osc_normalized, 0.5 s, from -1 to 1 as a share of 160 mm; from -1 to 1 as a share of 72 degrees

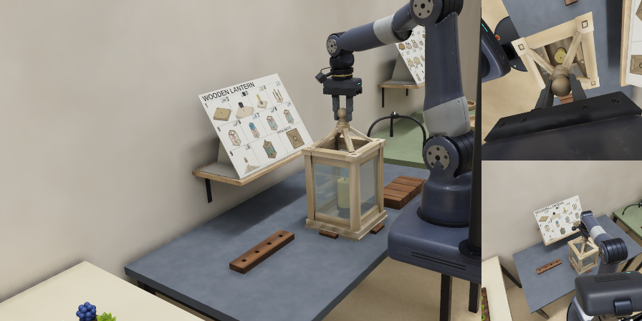R 430 -102 1085, 1 0 -100, 100 0 1, 32. Base. Camera -339 1213 1462, 65 -70 -31, -75 -66 -9

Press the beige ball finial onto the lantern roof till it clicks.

[-0.004, -0.001, -0.003, -0.001, -0.004, 0.000, 0.20, 0.000, 0.000, 0.000]
